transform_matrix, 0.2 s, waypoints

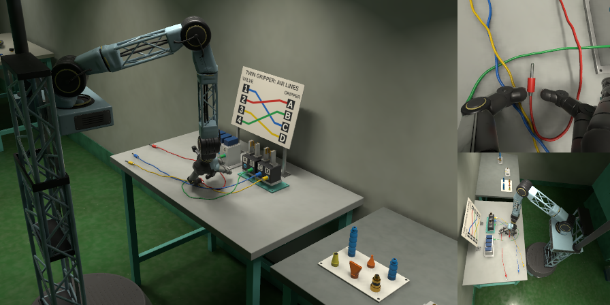R 583 -79 20, 16 49 -85, 98 0 19, 23, tips 0 -24 158, 30 124 157, 0 22 160, -30 125 156. Base. Camera -448 -1943 1116, 48 77 -41, 85 -53 0
matrix: -0.093 0.982 0.164 0.583 0.869 0.000 0.494 -0.079 0.485 0.188 -0.854 0.020; gripper: 0.023; thumb: 0.000 -0.024 0.158; index: 0.030 0.124 0.157; middle: 0.000 0.022 0.160; ring: -0.030 0.125 0.156
base: 0.000 0.000 0.000

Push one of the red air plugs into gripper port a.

matrix: -0.088 0.983 0.162 0.582 0.869 -0.004 0.495 -0.079 0.487 0.185 -0.854 0.020; ring: -0.030 0.124 0.157
base: 0.000 0.000 0.001
